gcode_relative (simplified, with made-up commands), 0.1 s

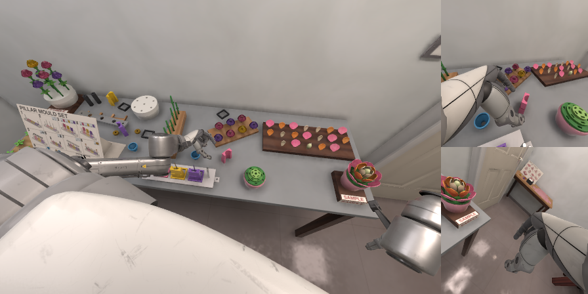R 383 -351 201, 0 0 -100, 50 -87 0, 36, tips 13 15 134, 16 86 136, 7 47 80, -11 43 71. L 473 267 144, 19 -61 -77, -96 -29 -1, 39, tips 12 -13 134, 17 -88 136, 6 -47 80, -11 -43 71. Base. Head 28 56. Camera 116 34 784, 50 26 -83, 47 -88 0

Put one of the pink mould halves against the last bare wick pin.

T2 G91 G1 X8.7 Y-7.4 Z-3.3 A0.0 B-0.3 C-5.6 S38.7
